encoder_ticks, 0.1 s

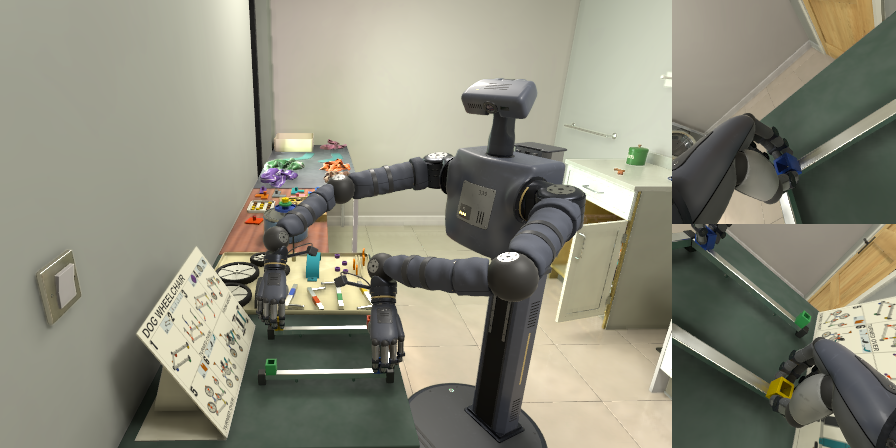R joints 80 23 -98 52 117 -47 -47, 681 -103 863, 0 0 -100, 45 89 0, 18, tips 15 30 124, 22 63 125, 4 63 126, -12 57 122, -28 58 109. L joints 80 27 -101 97 53 -103 135, 541 165 863, 0 0 -100, -45 -89 0, 18, tips 16 -30 124, 21 -63 126, 5 -63 126, -12 -56 122, -28 -58 109. Torso joints 692. Base. Camera 1028 875 1523, -44 -83 -35, -89 46 1
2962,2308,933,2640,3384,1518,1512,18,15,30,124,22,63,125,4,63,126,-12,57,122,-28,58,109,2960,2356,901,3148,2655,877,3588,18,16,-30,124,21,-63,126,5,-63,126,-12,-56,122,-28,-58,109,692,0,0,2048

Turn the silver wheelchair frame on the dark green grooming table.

2947,2294,943,2611,3391,1512,1478,3,19,62,110,20,44,118,5,50,120,-12,57,122,-28,58,109,2949,2347,896,3141,2653,878,3607,3,19,-61,111,20,-43,118,5,-51,121,-12,-56,122,-28,-58,109,692,0,0,2048
